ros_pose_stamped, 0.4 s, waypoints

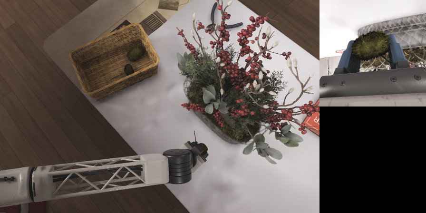R 1156 -662 120, 58 -1 -81, 2 100 0, 49. Camera 974 -724 1124, 18 28 -94, 75 -66 -5
pose: {position: {x: 1.1556, y: -0.6622, z: 0.1200}, orientation: {x: 0.009, y: 0.952, z: -0.004, w: 0.307}}
gripper: {position: 0.0493}

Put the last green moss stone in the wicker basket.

pose: {position: {x: 1.1224, y: -0.5101, z: 0.1847}, orientation: {x: -0.006, y: 0.972, z: 0.002, w: 0.234}}
gripper: {position: 0.0316}
